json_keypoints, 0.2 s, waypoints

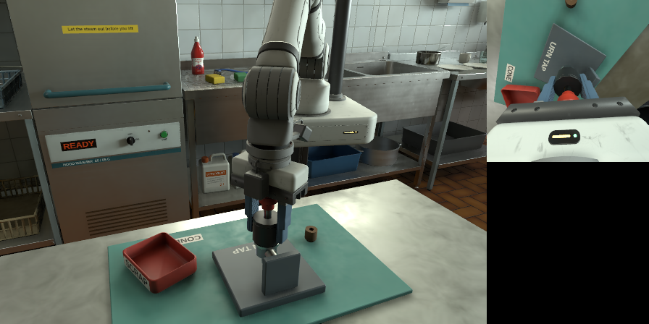R 676 -256 103, 0 0 -100, 70 71 0, 46. Base. Camera 1156 -368 439, -90 14 -40, 15 99 1
{"arm": {"points": [676.2, -256.4, 223.3, 653.3, -279.4, 103.2, 699.4, -232.5, 103.4]}, "base": [0.0, 0.0, 0.000]}

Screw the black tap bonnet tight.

{"arm": {"points": [676.3, -256.5, 224.1, 648.8, -263.5, 104.1, 702.7, -247.5, 104.0]}}
